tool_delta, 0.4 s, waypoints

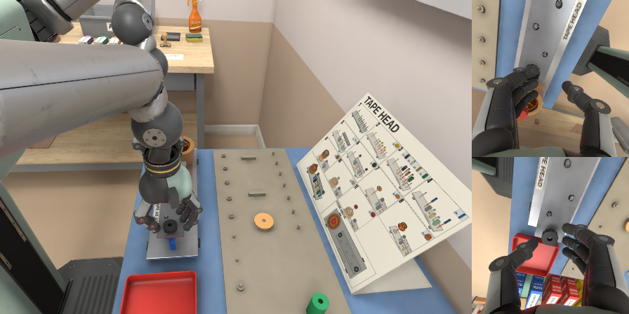R -102 473 365, 0 100 0, 88 0 47, 39, tips 0 -30 145, 23 27 147, 0 27 147, -23 27 147. L -164 468 575, 0 100 -2, -92 0 -39, 38, tips 0 28 145, 23 -28 147, 0 -28 147, -23 -28 147. Base. Camera 583, 4 63 78, 100 -7 0

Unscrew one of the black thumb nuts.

R501499512500500517501t500500500i500500500m500500500r500500500 L490520528499501527493t500500500i500501500m500501499r500500500 B500500500
